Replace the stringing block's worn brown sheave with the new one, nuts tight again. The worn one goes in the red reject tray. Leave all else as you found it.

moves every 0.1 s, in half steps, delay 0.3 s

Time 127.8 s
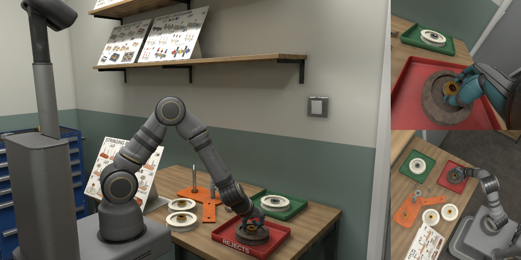C511 R546634495492594534596498528023t512514605i513563605m505537562e481528477

Rt500501500i500498500
Rt501505499i501494498
Rt501510498i502490497m500500497
Rt501513497i502487496
R500494500
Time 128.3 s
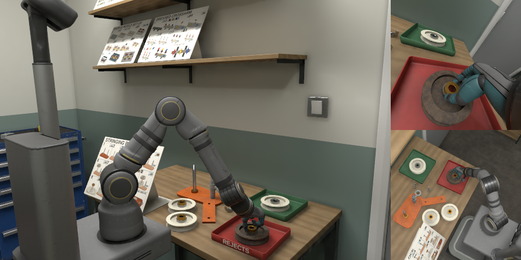C511 R546633495492594534596498528018t513517605i513558606m506537562e481528477

R500484500t501513497m500500497
R500468500
R500452500m500500497
R510446516500502500500
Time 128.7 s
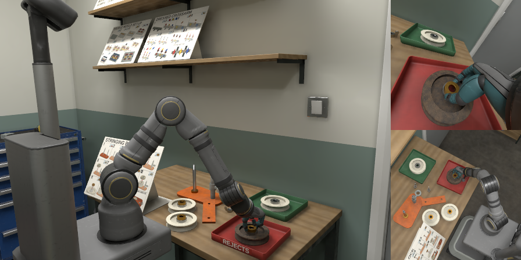C511 R546634495492594534596498528016t513518604i513557605m506537560e481528477

R525454542499506502500m500500497
R545468574500510500500
R559482601500514500500
R569490617500516500500m500501498
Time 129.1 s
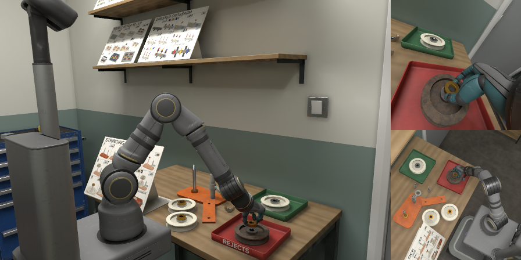C511 R546628495492594534596498528016t513518604i513557605m506537557e477525476

R573494625500516500500
R576496631500516500500
R578498632501516498500
R580500632501518498500
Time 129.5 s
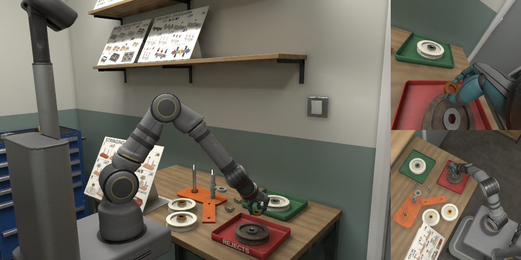C511 R554624508494594534597498522016t513518604i513557605m506537554e477526480

R580502632500518497500
R577504629500518497500
R573504625500516497500
R563504615500514497500
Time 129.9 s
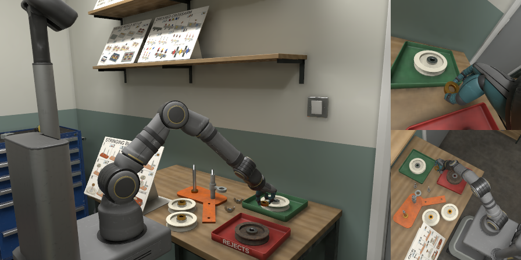C511 R566624527496594535599499514016t513518604i513557605m506538553e482533490

R553508599500512497500
R537514578498510499500
R525520552
R513520529
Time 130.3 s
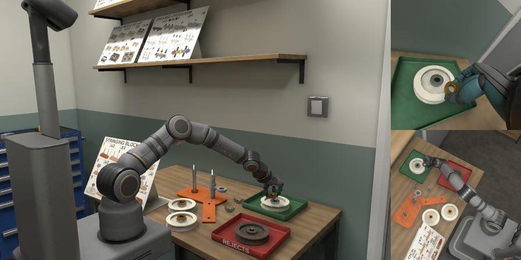C511 R578624546499594535600499505016t513518604i513557605m506538553e483549506

R507514514
hold
R502502501
R500500500501500498500
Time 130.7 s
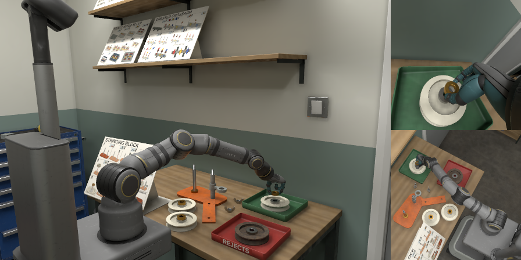C511 R582626555501594534600499501016t513518604i513557605m506538553e485562511

hold
hold
hold
hold
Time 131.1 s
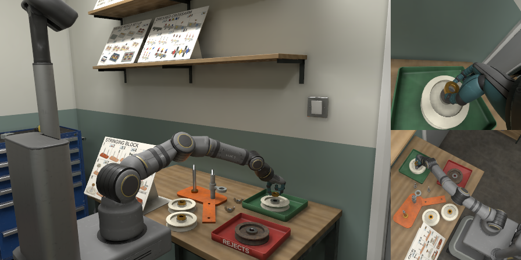C511 R583628556501594534600498501016t513518604i513557605m506538553e485564511

hold
hold
R503498497
hold
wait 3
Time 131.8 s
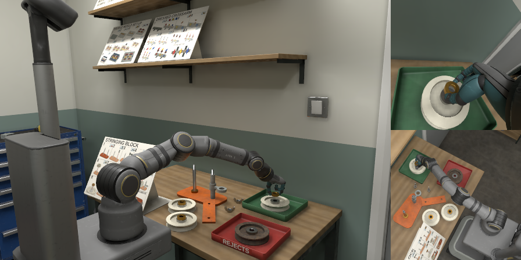C511 R583628556502594535600498501016t513518604i513557605m506538553e485563511

R497506497
R495512496
R495522496
R495526496
R498526496
R500520497
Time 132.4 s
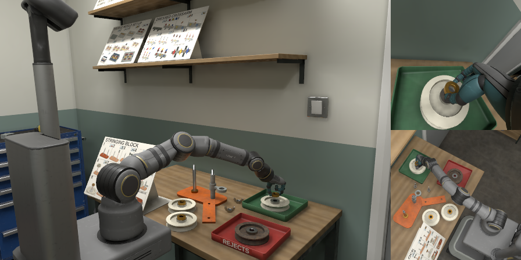C511 R583629556502594535600498501016t513518604i513557605m506538553e485563511

hold
R500506500
hold
hold
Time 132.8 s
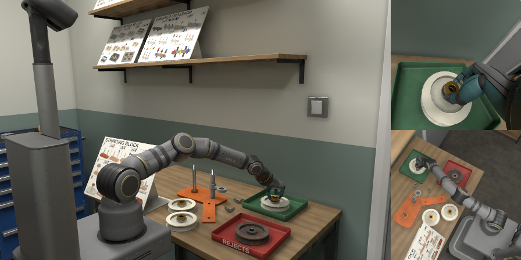C511 R582632556502594535600498501016t513518604i513557605m506538553e486564511

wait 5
R500502500t501506499i500494499
Rt500499500i500499500
Ri500501500
Rt500499500i500502500
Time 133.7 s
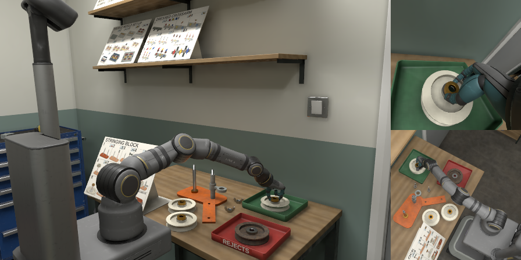C511 R582633556502594535600498501016t513518604i513557605m506538553e486565511

Rt500499500i500503500
Rt500498500i500504500
Rt500492500i500512500m500499503
Rt500491500i500512500m500499506
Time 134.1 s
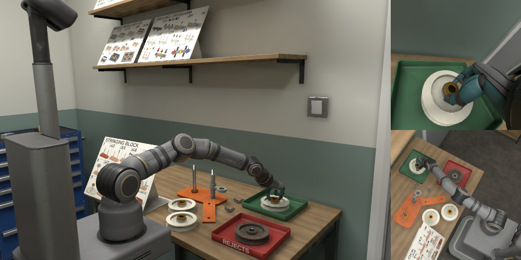C511 R582633556502594535600498501019t513516604i513558605m506538553e486565511

Rt500494500i500509500m500498506
Rt500498500m500500505
Ri500501500m500500504
hold
